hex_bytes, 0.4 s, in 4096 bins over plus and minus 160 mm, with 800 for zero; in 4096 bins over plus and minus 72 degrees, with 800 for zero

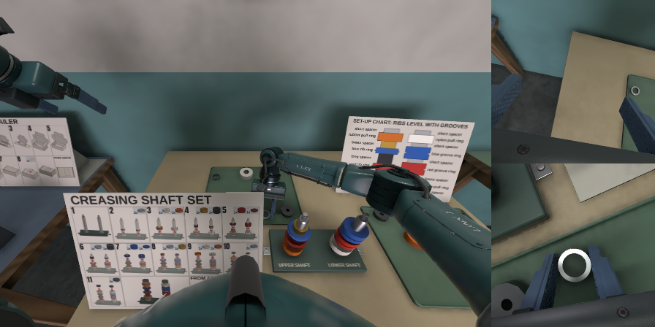R 70 521 323, -7 91 -41, -98 1 18, 35. L -409 164 388, 0 79 61, 100 0 0, 110. Base. Head 0 41. Camera 1362, 0 66 75, 100 0 0

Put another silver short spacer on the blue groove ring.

84A7FF761800800800C86800800800800800800000800800800800800
